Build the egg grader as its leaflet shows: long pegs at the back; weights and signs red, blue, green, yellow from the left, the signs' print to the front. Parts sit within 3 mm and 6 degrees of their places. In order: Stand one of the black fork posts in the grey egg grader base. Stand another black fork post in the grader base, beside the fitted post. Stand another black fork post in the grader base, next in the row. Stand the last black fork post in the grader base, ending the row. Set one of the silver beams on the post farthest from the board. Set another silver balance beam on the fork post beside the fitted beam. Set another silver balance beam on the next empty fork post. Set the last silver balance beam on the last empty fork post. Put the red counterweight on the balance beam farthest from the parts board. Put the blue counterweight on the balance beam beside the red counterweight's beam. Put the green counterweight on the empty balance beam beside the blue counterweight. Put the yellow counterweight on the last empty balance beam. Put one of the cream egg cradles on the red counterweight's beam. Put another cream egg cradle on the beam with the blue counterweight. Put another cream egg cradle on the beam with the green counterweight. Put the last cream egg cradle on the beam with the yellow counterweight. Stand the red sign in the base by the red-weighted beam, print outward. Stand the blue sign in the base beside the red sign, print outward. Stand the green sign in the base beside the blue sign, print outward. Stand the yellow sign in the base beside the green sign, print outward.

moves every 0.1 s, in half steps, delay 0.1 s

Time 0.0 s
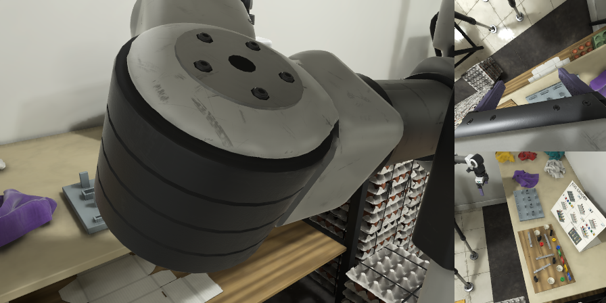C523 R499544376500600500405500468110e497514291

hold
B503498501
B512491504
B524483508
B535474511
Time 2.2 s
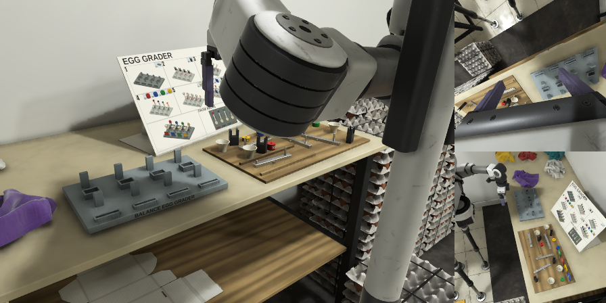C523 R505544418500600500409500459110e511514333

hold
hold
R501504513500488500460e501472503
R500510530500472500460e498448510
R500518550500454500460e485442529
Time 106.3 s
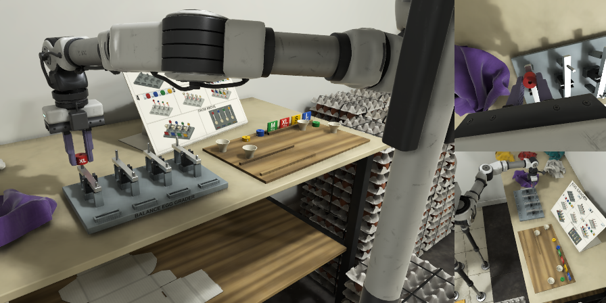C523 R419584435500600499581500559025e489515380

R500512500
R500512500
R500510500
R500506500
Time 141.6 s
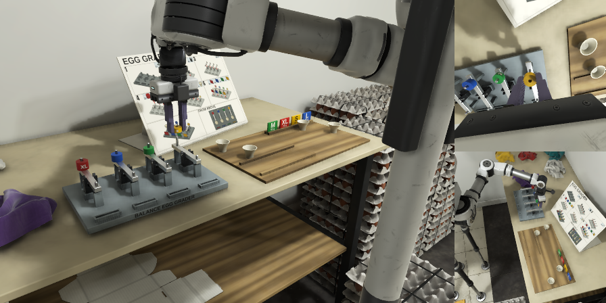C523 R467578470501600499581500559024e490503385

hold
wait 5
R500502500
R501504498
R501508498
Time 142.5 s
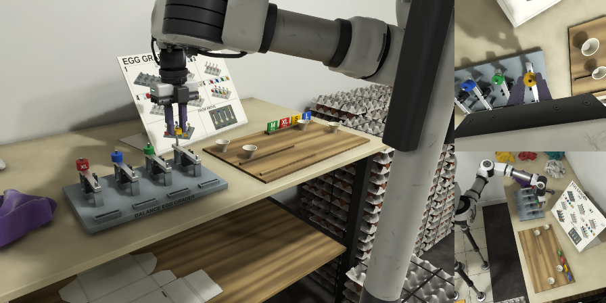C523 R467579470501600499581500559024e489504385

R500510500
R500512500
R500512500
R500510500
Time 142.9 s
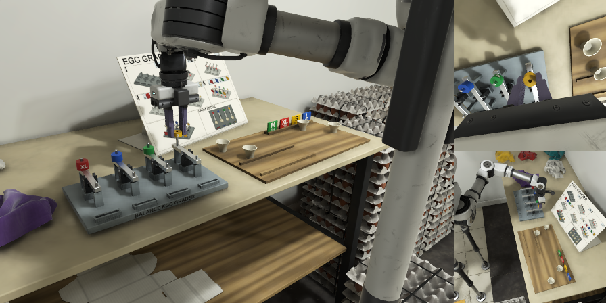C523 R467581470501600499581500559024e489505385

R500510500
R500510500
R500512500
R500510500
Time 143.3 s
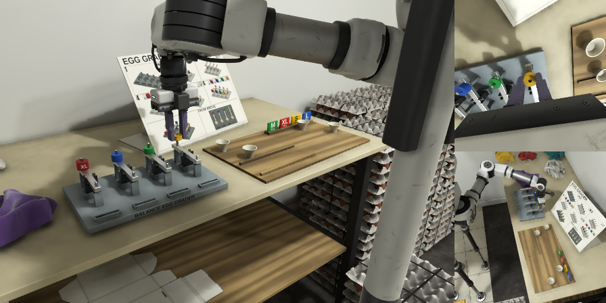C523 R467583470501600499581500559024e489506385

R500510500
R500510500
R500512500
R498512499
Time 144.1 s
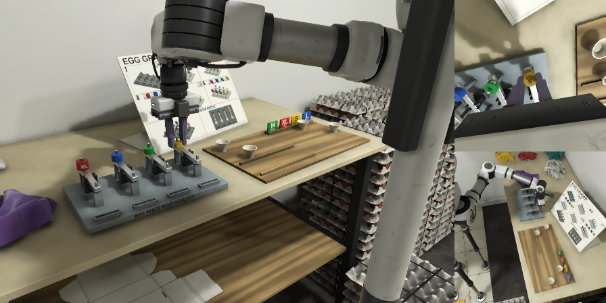C523 R467588470501600499581500559024e489508385

R500500500500500500512
hold
hold
hold
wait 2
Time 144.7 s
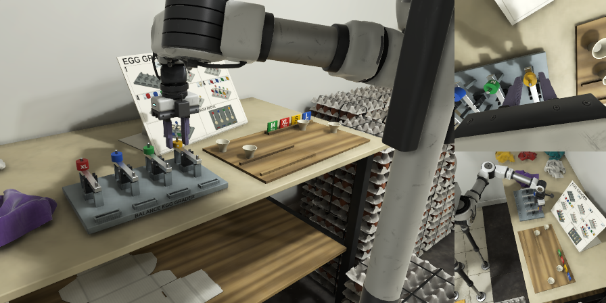C523 R467588470500600499581500559036e489508385

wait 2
R500482500
R505462504500500500521
R526450525
R552454547500498500500
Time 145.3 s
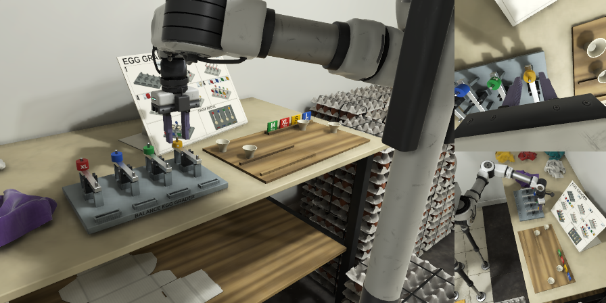C523 R467583470500600499581500559036e489506385

R573472567500496500500
R582494573500494500500
R580508572502494501500
R571514566
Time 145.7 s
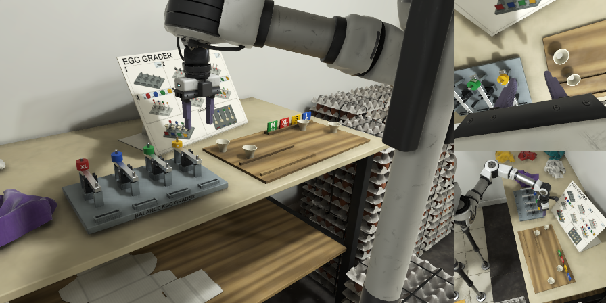C523 R482578484500600499579500561057e489503394

R563520556500496500500
R552526545
R537532531
R522536520
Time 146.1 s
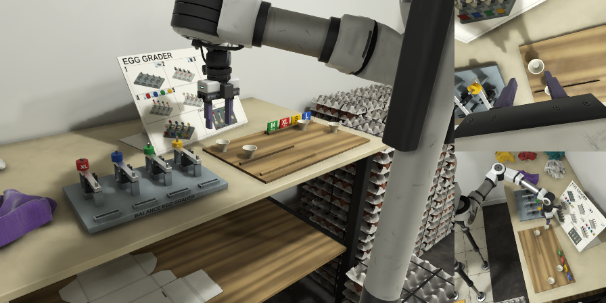C523 R494583494500600499577501563057e490504406

R510530511
R503522503
R500510500
hold
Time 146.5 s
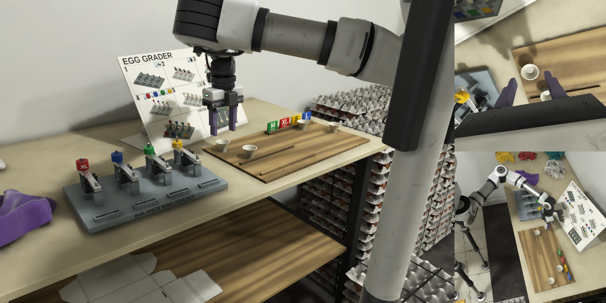C523 R496588496500600499577500563057e490507410

R500500500
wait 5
R500512500
R500526500
R500538500
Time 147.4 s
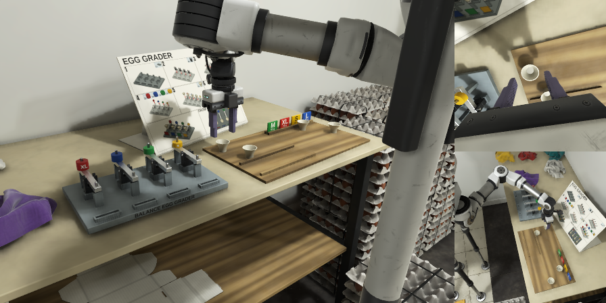C523 R496590496500600500577500563057e490508410

R498540499
R498534499
R500524500
R500514500
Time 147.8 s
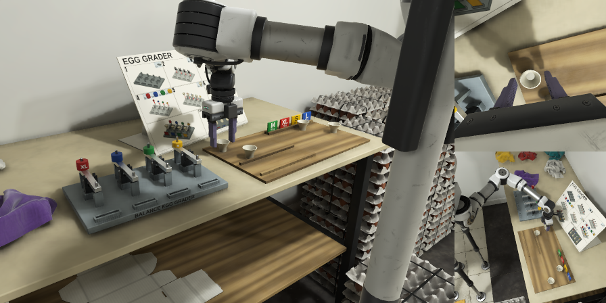C523 R496597496500600500577500563057e489511411

hold
R500500500
R500498500502500501477
hold
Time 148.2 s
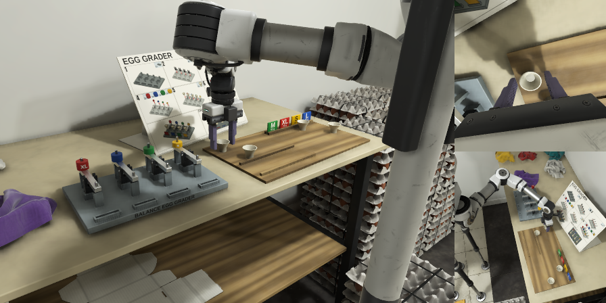C523 R496598496500600500577500563057e489512411

hold
R500500500
hold
hold
R500500500498498499492
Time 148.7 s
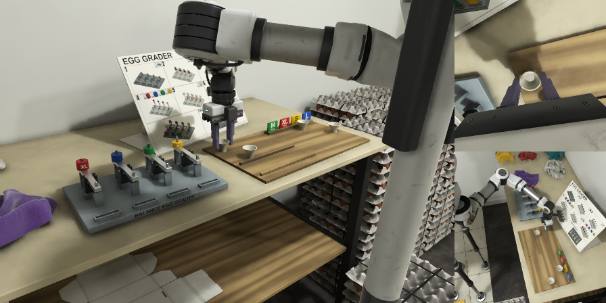C523 R496598496500600500577500563040e489512410

hold
R500500500500500500500
hold
hold
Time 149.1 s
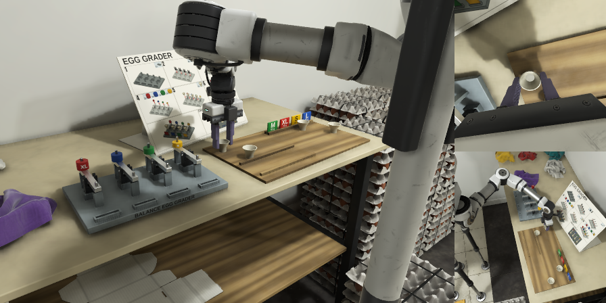C523 R496598496500600500577500564040e489512411

hold
R500482500
R496460494
R482438477
R465432454
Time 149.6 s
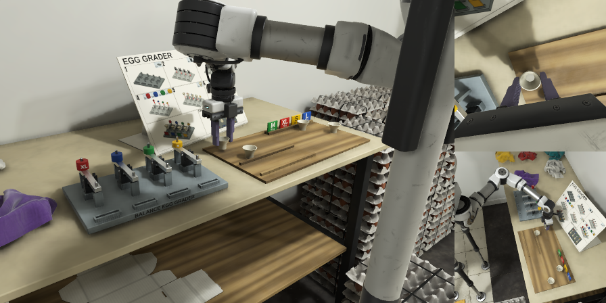C523 R496595496500600500577500564040e489510410

R448440434500502500500
R439456421
R433470414498502499500
R431478413498502499500e505494419
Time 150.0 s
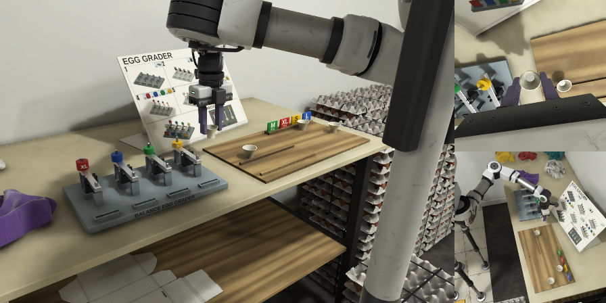C523 R486583484499600500578500563040e489503396

R432480411
R432482411500502500500
R430480410
R430482410500502500500
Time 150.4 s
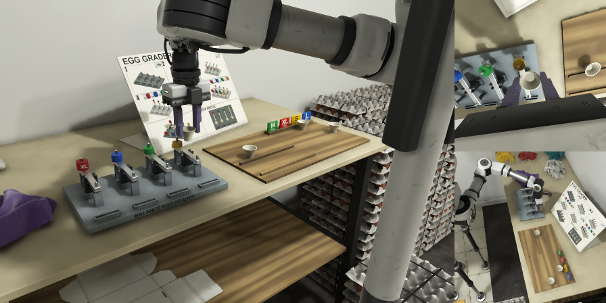C523 R473578466500600500578500562040e491501380

R430482410500502500500
R430482410
R430480410499502502500
R432482411
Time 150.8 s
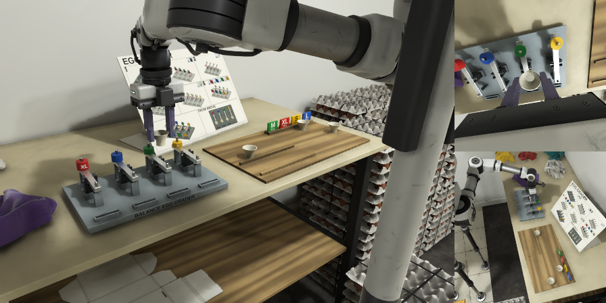C523 R458574448500600500579500561040e494501366

R431482413498502499500
R433484414498502499500
R437488420500504500500
R444496428
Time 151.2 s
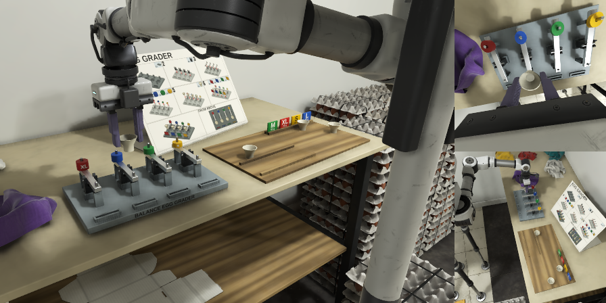C523 R445571430500600500580500560040e498501358

R452510440
R461524450
R475534467
R486538483
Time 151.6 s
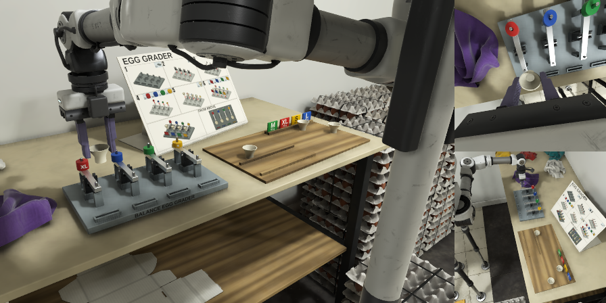C523 R435572417500600500581500559040e499503354

R496532494499500502500
R498520499
R500510500
hold
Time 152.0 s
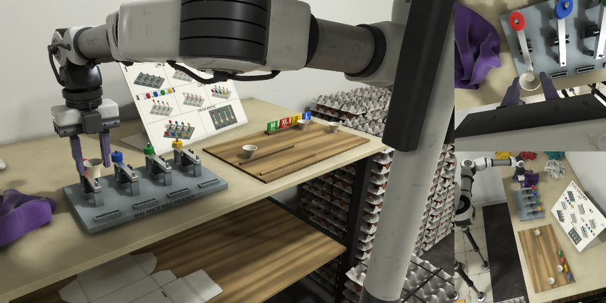C523 R433578415500600500581501559040e498506354

hold
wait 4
R500502500
R503506499
R503508499
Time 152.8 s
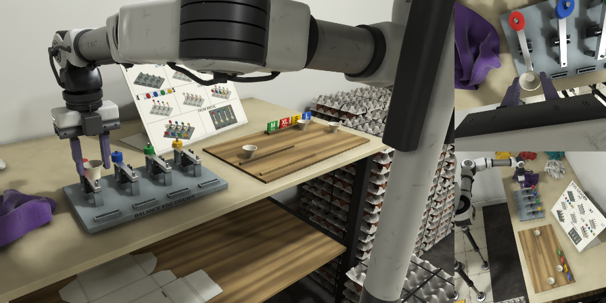C523 R433579415499600500581501559040e498507354

R501510498
R500510500
R500510500
R500508500
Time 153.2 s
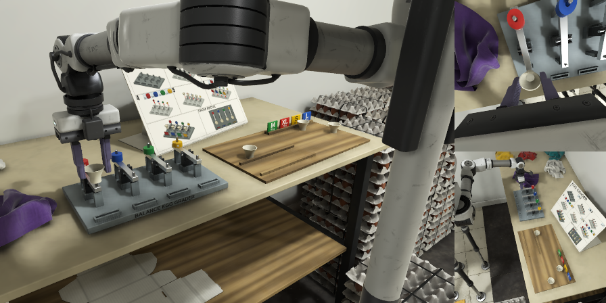C523 R433581414500600500581501559040e498508354

R500508500
R500508500
R500510500
R500508500
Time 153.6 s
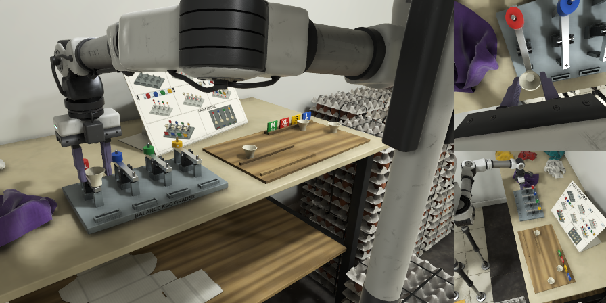C523 R433583414500600500581501559040e498508354

hold
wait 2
R500500500500500500512
hold
hold
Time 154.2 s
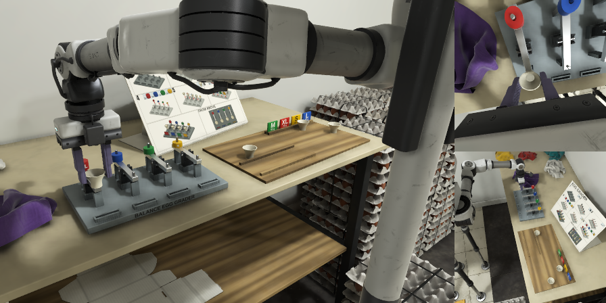C523 R433584414500600500581501559040e498509354

hold
hold
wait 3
R500480500
R505460504500500500505
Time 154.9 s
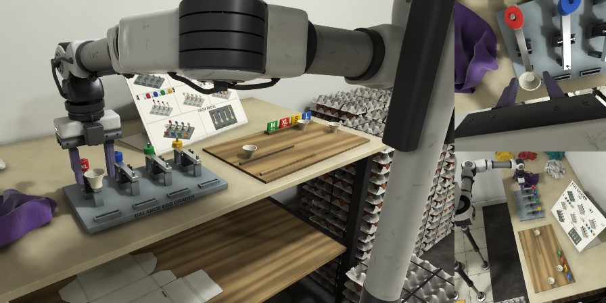C523 R433584414500600500581501559052e498509354

R525448522
R551454544
R573470563
R582490571501498498500
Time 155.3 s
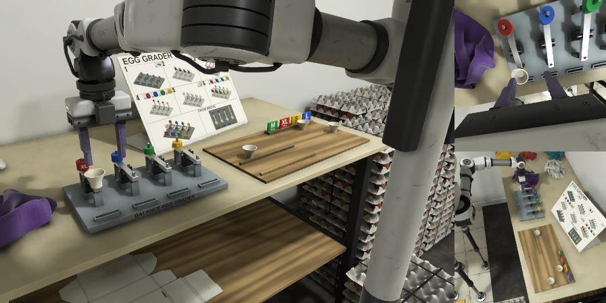C523 R440574420499600500581501559057e499504353

R587504575501496498500
R587508575
R589508576
R587506575500498500500
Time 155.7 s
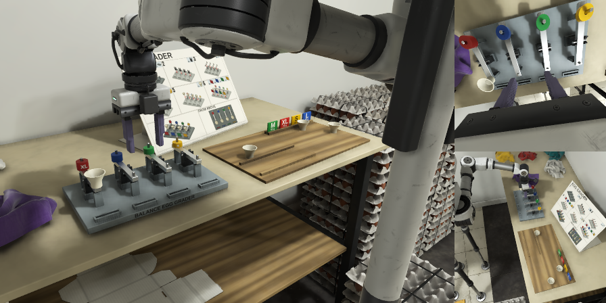C523 R457575435499600500580501560057e499500356

R587508575e484498537
R587508575501498498500
R587510575
R588508573501498498500
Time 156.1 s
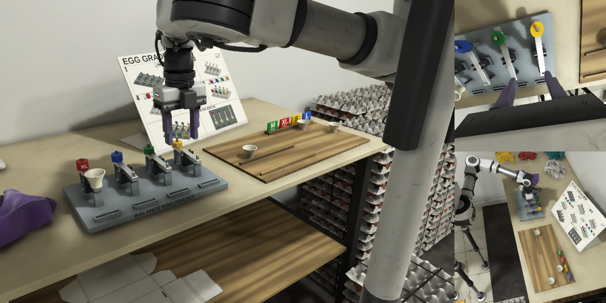C523 R475576451500600500579500561057e496499364

R588508573
R587508575500498500500
R585508574500498500500
R583508574
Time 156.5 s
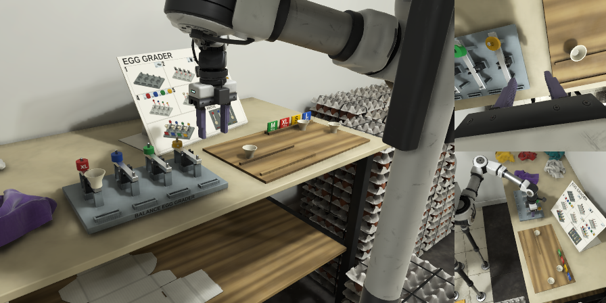C523 R493578466500600500578501562057e492498376

R580510568501498498500
R573514563
R562520553500498500500
R551524544
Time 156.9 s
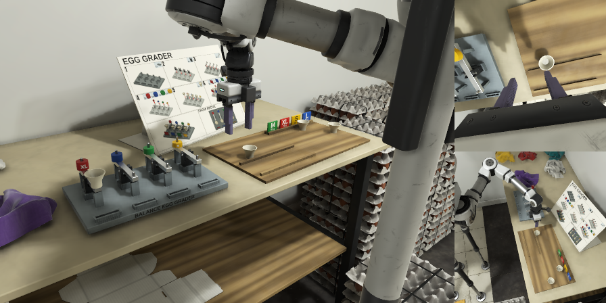C523 R508580479500600500577500563057e490498392

R537530531
R522534519
R509528508
R503520503
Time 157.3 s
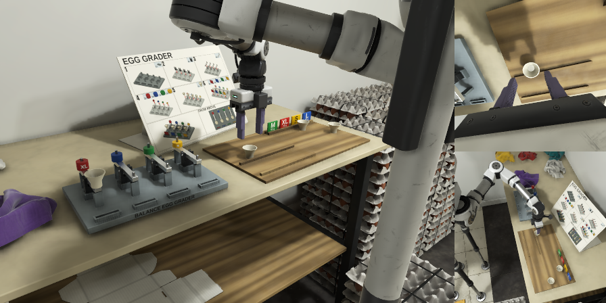C523 R515587485500600500577501564057e490501403

R500510500
hold
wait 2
R500500500
hold
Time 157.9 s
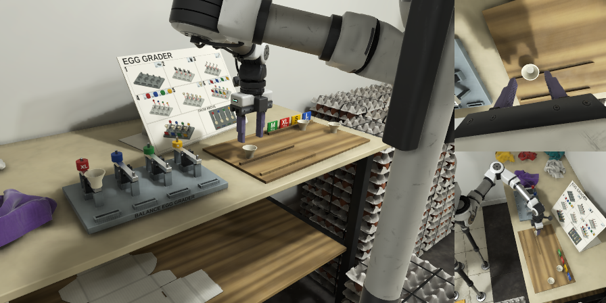C523 R515588485500600500577500564057e490502403

hold
R500512500
R500526500
R500538500
R500540500
R500534500
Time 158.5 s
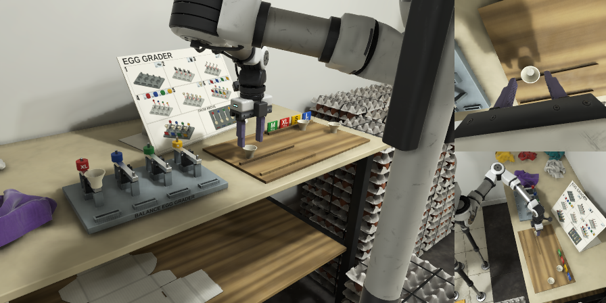C523 R515593485500600500577500564057e489505404

R500524500
R499512502
hold
R500502500
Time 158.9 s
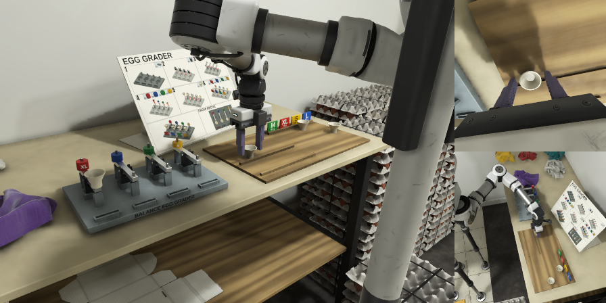C523 R515598485500600500577500563057e489507405

R501500498500500500477
hold
R500500500
hold
